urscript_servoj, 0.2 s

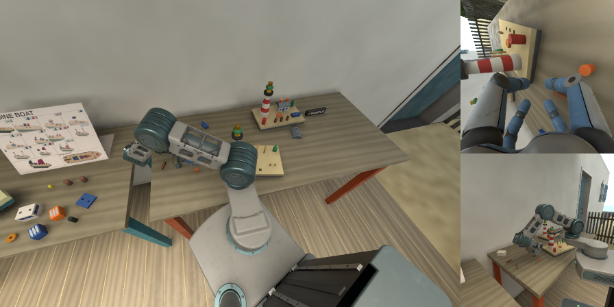R joints 23 -67 58 91 71 66 -41, 482 -45 76, -25 -77 -59, 81 17 -56, 45, tips 0 -32 157, 32 0 157, 0 32 157, -32 0 157. Torso joints 592. Base. Head -35 54. Camera -1 122 754, 48 -34 -81, -58 -82 0
servoj([0.4041, -1.1657, 1.0078, 1.5857, 1.2416, 1.1498, -0.7171])
rq_move(183)
set_thumb([0.000, -0.032, 0.157])
set_index([0.032, 0.000, 0.157])
set_middle([0.000, 0.032, 0.157])
set_ring([-0.032, 0.000, 0.157])
set_torso([0.592])
set_base([0.000, 0.000, 0.0000])
set_head([-0.6158, 0.9479])

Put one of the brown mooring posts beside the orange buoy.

servoj([0.3728, -1.1611, 1.0612, 1.5577, 1.2178, 1.1508, -0.6935])
set_base([0.000, 0.000, -0.0005])
